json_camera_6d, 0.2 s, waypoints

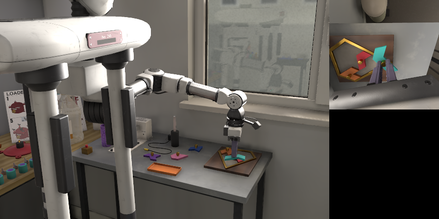R 283 178 1377, 2 96 28, -28 27 -92, 11. Base. Camera 651, -2 -96 -29
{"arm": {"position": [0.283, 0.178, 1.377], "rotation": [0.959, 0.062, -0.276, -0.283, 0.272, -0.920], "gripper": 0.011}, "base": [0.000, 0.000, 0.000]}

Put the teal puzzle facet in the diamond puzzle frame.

{"arm": {"position": [0.290, 0.170, 1.402], "rotation": [0.810, 0.156, -0.565, -0.586, 0.244, -0.772], "gripper": 0.000}, "base": [0.000, 0.000, 0.000]}
